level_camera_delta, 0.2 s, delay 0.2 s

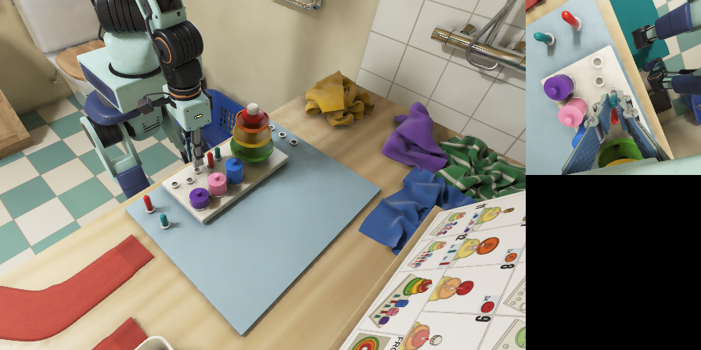R -139 552 560, 0 100 1, -58 -1 81, 12. Base. Camera 634, 3 74 68, 100 -4 0

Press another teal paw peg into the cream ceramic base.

R499509499500500500488 B500500500
